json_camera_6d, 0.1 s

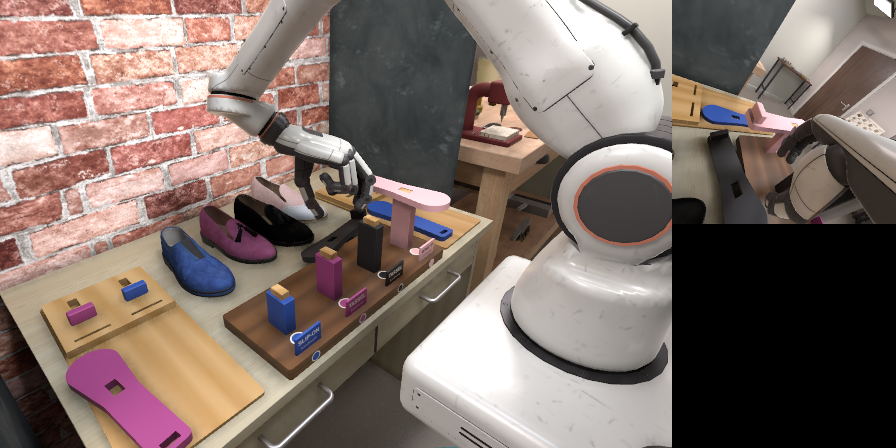R 4 -39 829, 22 87 44, 97 -24 -1, 62, tips 21 25 177, 34 108 178, 9 108 178, -14 57 94, -30 55 84. Base. Camera 495, 0 -88 -48
{"arm": {"position": [0.004, -0.039, 0.829], "rotation": [-0.102, -0.428, 0.898, 0.970, -0.242, -0.005], "gripper": 0.062, "thumb": [0.021, 0.025, 0.177], "index": [0.034, 0.108, 0.178], "middle": [0.009, 0.108, 0.178], "ring": [-0.014, 0.057, 0.094], "little": [-0.030, 0.055, 0.084]}, "base": [0.000, 0.000, 0.000]}

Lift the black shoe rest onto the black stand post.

{"arm": {"position": [-0.005, -0.024, 0.859], "rotation": [0.144, -0.417, 0.897, 0.960, -0.163, -0.229], "gripper": 0.062, "thumb": [0.021, 0.024, 0.177], "index": [0.034, 0.108, 0.178], "middle": [0.009, 0.108, 0.177], "ring": [-0.014, 0.056, 0.094], "little": [-0.030, 0.055, 0.084]}, "base": [0.000, 0.000, 0.000]}
